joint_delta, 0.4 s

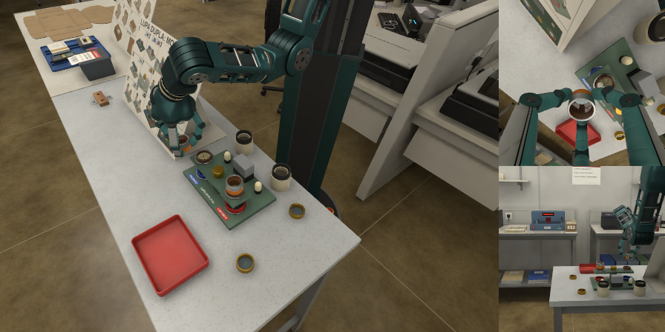R joints 29 15 95 -37 -93 -118, 400 -253 128, 0 1 -100, 15 99 1, 34, tips 0 -26 152, 22 13 152, -22 13 151. Torso joints 829. Base. Camera 818 76 588, -65 -23 -73, -35 94 1

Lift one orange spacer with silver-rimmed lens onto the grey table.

R551627189501680570485t500507497i491495496m509495496 B500500500
